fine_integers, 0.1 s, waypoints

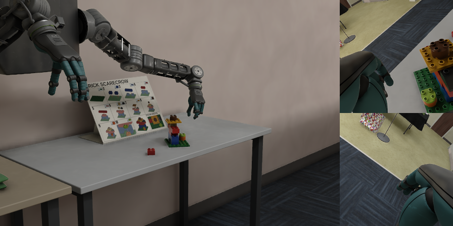R 563 -298 1137, 0 0 -100, 100 0 0, 96, tips 15 -12 123, 21 106 124, 4 106 125, -13 107 122. L 134 750 846, -10 -17 -98, -85 52 0, 37, tips 15 -11 112, 15 -82 113, 6 -43 74, -10 -40 66. Base. Camera 1422 -965 1308, -62 75 -20, 77 64 0
56300,-29775,113712,22205,22222,0,9600,1495,-1203,12306,2111,10564,12424,395,10632,12533,-1254,10668,12163,13361,75030,84563,14476,-25885,1430,3657,1531,-1112,11219,1467,-8192,11297,606,-4346,7394,-981,-4037,6571,0,0,0

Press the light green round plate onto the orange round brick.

56308,-29794,113662,22204,22221,2,9600,1492,-1201,12307,2113,10562,12425,393,10631,12533,-1256,10666,12164,13406,75778,85001,14452,-25820,1375,3645,1525,-1103,11220,1472,-8186,11303,607,-4388,7387,-986,-4102,6502,2,77,-8
